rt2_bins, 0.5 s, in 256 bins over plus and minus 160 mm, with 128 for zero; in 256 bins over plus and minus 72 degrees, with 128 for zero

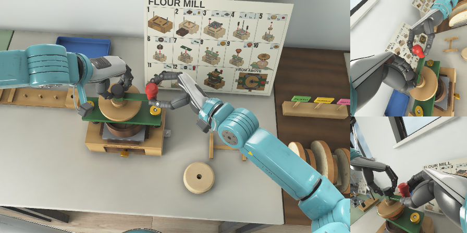R 474 -64 254, 0 91 -42, 97 11 24, 24, tips 15 27 125, 23 65 126, 6 65 126. L 473 26 260, 0 0 -100, -76 65 0, 25, tips 15 -27 124, 24 -68 125, 6 -66 125. Base. Camera 111 -128 918, 42 1 -91, 6 -100 2

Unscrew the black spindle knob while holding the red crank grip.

0 128 128 128 128 128 128 200 128 128 128 128 128 128 128 128 128 129 128 128 128 128 230 231 129 116 124 127 134 126 128 133 126 128 128 128
